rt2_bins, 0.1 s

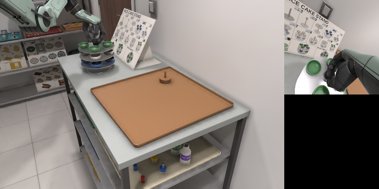R 678 358 179, 1 0 -100, 69 -72 1, 29, tips 14 32 148, 32 79 150, 8 81 149, -13 51 68. Base. Camera -34 -709 562, 61 61 -51, 69 -72 -3

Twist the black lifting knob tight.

0 128 128 128 127 126 120 224 128 128 128 128 128 128 128 128 128 128 128 128 128 128 128
